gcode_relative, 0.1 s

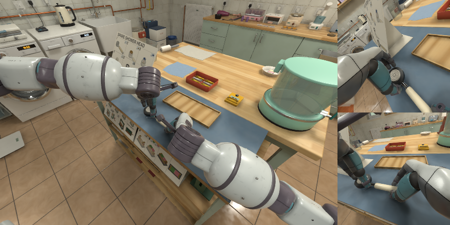R 611 193 22, 19 61 -77, 95 -30 0, 7, tips 22 38 153, 24 74 155, 9 56 78. L 653 326 47, 0 0 -100, -65 -76 0, 70, tips 21 -13 153, 34 -103 155, 9 -104 154. Base. Head 24 44. Camera 233 33 514, 65 29 -70, 40 -91 0

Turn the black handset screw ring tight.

T1 G91 G1 X0.0 Y0.0 Z0.0 A0.0 B0.0 C0.0 S0.0
T2 G91 G1 X0.7 Y-0.4 Z-1.7 A-0.3 B-0.1 C-1.0 S52.2
T2 M100 (thumb) 0.1 -3.4 0.0
T2 M100 (index) 0.0 3.1 0.0
T2 M100 (middle) 0.0 3.8 0.0
